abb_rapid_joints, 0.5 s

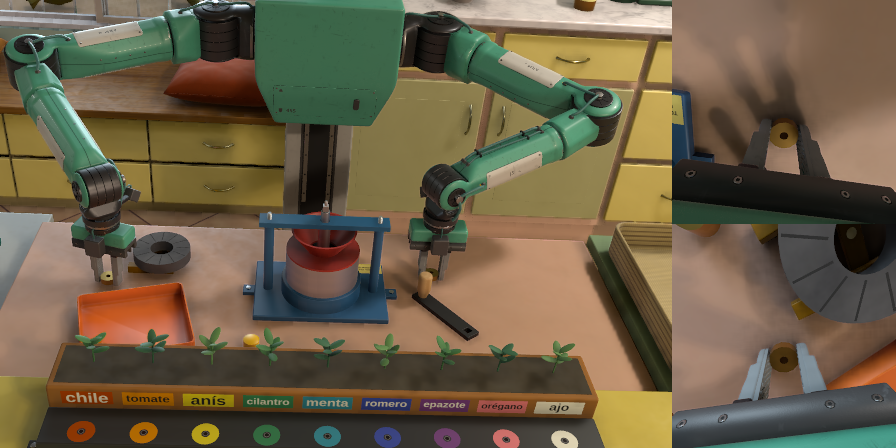R joints 84 66 -100 100 -96 75 -128, 556 -421 794, 0 0 -100, 29 96 0, 29. L joints 83 50 -100 114 79 -78 65, 509 224 794, -1 0 -100, 0 100 0, 29. Torso joints 563. Base. Camera 1823 -74 1791, -83 6 -56, 3 100 6
T_ROB_R: MoveAbsJ [83.7,66.2,-99.7,100.1,-95.7,75.0,-128.0], vmax, fine, tool0;
T_ROB_R: g_MoveTo 28.8;
T_ROB_L: MoveAbsJ [82.6,50.1,-99.7,113.8,79.5,-78.1,65.0], vmax, fine, tool0;
T_ROB_L: g_MoveTo 28.7;
Set_torso [563.1];
Set_base [0.0,0.0,0.0];

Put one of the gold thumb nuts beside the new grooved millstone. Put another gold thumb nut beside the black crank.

T_ROB_R: MoveAbsJ [84.1,66.5,-99.4,100.4,-95.5,75.7,-128.1], vmax, fine, tool0;
T_ROB_R: g_MoveTo 49.8;
T_ROB_L: MoveAbsJ [82.5,50.1,-99.8,113.9,79.3,-78.0,65.1], vmax, fine, tool0;
T_ROB_L: g_MoveTo 0.0;
